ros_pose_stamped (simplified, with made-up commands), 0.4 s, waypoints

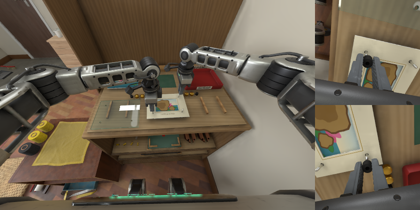R 545 -139 869, 0 0 -100, 100 4 0, 17. L 433 19 869, 0 0 -100, 100 4 0, 17. Base. Camera 116 -1 1274, 63 -1 -78, -2 -100 0
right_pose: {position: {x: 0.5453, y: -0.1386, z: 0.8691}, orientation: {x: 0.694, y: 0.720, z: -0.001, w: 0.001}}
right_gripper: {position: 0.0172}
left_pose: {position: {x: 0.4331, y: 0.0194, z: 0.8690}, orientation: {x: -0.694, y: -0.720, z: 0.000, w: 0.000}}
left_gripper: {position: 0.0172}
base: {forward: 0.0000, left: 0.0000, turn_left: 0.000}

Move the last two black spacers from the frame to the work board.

right_pose: {position: {x: 0.5865, y: -0.2741, z: 0.8713}, orientation: {x: 0.695, y: 0.719, z: -0.001, w: 0.001}}
right_gripper: {position: 0.0132}
left_pose: {position: {x: 0.5367, y: 0.1379, z: 0.8779}, orientation: {x: -0.694, y: -0.720, z: 0.000, w: 0.001}}
left_gripper: {position: 0.0132}
